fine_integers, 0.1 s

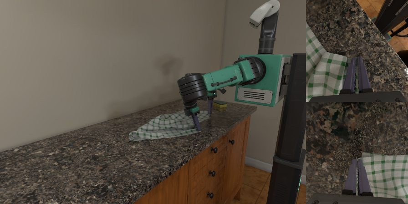R 366 -156 34, 0 0 -100, 12 99 0, 3. L 302 118 16, -18 -30 -94, -86 51 0, 5. Camera -170 1014 405, 65 -72 -24, -75 -67 0
36641,-15557,3397,1873,31354,19,294,30166,11776,1558,13983,-24518,2483,454

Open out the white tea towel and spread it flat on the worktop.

36731,-15603,3364,1878,31368,11,536,31269,11723,2790,14006,-24503,2434,572
